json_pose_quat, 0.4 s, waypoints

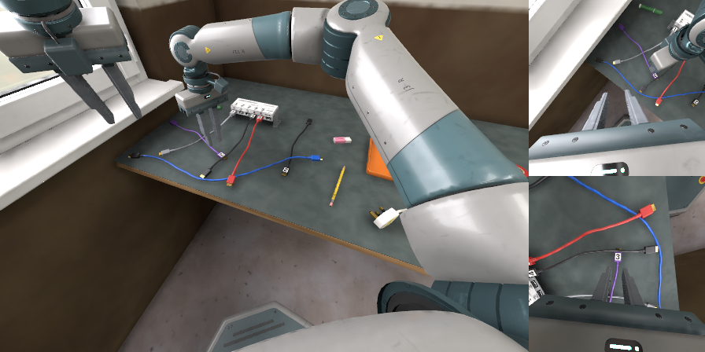R 667 -4 861, 0 -1 -100, -47 88 -1, 24. L 547 153 1047, 34 6 -94, 14 -99 -1, 38. Camera 131 -21 1252, 64 -19 -74, -28 -96 0
{"right": {"position": [0.667, -0.004, 0.861], "rotation": [0.001, 0.243, -0.970, 0.003], "gripper": 0.024}, "left": {"position": [0.547, 0.153, 1.047], "rotation": [0.016, -0.983, -0.070, -0.172], "gripper": 0.038}}

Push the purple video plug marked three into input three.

{"right": {"position": [0.665, -0.006, 0.819], "rotation": [0.002, 0.282, -0.959, 0.002]}}
